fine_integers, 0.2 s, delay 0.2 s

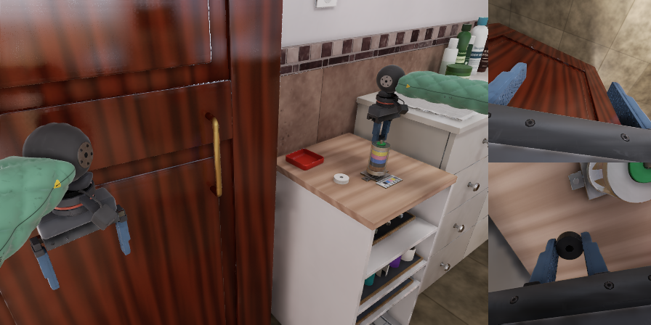R 782 -685 97, 0 1 -100, 20 98 1, 31. L 751 313 171, 0 0 -100, 0 100 0, 110. Base. Camera 244 397 596, 67 -57 -47, -65 -76 -1
78241,-68542,9739,-3204,-31204,-117,3144,75126,31270,17104,0,-31399,-27,11000,0,0,0

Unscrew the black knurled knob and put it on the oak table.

78377,-68923,2516,-3178,-31236,-103,2664,75099,31269,17134,2,-31410,-8,11000,4,-5,3
